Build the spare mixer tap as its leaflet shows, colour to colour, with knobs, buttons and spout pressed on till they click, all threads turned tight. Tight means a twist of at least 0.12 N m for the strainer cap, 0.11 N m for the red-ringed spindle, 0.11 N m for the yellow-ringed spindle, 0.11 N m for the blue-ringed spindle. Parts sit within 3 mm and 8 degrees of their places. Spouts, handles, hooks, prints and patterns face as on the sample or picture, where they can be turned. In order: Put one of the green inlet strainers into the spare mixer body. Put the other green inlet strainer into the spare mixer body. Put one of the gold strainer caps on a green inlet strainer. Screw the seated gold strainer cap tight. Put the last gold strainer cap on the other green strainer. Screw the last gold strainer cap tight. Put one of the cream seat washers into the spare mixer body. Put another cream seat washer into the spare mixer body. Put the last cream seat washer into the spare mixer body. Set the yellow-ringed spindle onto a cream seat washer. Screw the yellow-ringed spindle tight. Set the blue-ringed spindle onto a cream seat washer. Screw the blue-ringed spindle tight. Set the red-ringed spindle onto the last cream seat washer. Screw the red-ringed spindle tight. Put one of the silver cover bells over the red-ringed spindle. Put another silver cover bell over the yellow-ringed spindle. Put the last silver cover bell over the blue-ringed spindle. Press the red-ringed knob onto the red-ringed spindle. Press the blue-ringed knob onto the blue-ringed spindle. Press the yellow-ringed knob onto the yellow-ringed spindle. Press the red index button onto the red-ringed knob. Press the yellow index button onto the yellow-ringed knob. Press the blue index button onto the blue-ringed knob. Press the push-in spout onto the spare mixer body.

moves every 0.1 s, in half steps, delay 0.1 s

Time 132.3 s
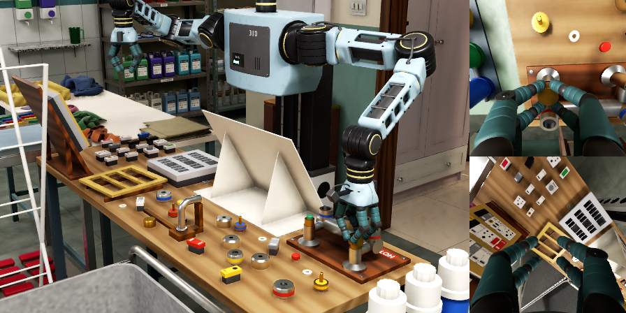C517 R410578748500600500599500484027t519478631i519522631m481522631r481478631e445556807 L568643562500600499446501584003t520509629i519490629m481490630r481512630e608550614

L498498502500584500500
L498498502500582500500e498498500
L498498502500548500500
Lm500514492
hold
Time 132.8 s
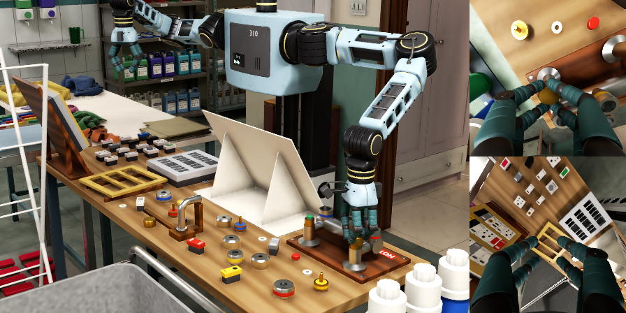C517 R410578748500600500599500484027t519478631i519522631m481522631r481478631e445556807 L568643561500600499482501598001t522505627i519488630m481496628r481510629e608549614

hold
Lt497495497m500513492r500481490
Lt497500499i500513493m500505496r500489494
Lt497511502i500498499m500490502r500504500
Lt497519503i500488501m500480503r500514501
Lt497521504i500486502m500478504r500516502
Lt498521504i500487502m500479503r500516502
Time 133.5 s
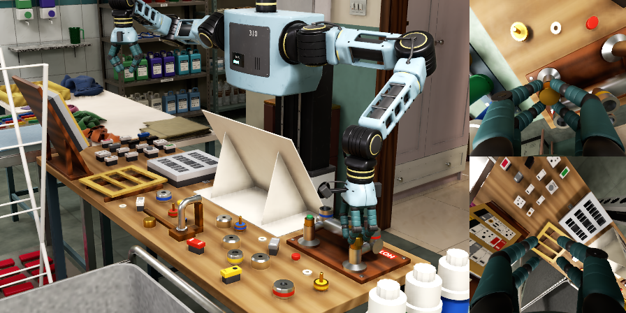C517 R410578748500600500599500484027t519478631i519522631m481522631r481478631e445556807 L568643562500600499484501599017t520516629i519483630m481485629r481517630e608549614

Lt498508501i500493501m500490501r500509501
Lt499501500i500498500m500498500r500502500
L502498500
L502492502t500498500m500502500r500498500
L500482502
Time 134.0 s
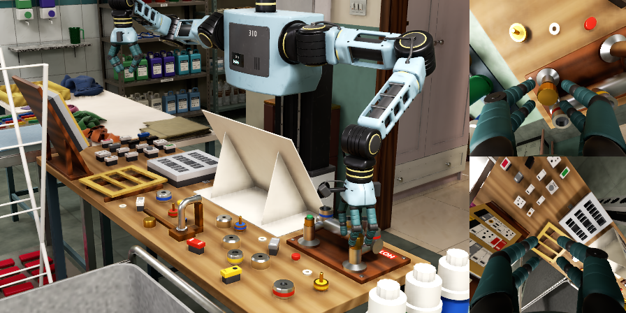C517 R409578748500600500599500484027t519478631i519522631m481522631r481478631e445556807 L567643562500600499484501599037t518527631i519474631m481472631r481527631e608549614

L497466504500496500500t500499500
L489454507500492500500
L472446514500480500500
L453448524500466500500t500504500i500495500m500496500r500505500e504500503
L426456536502448500500e495506495
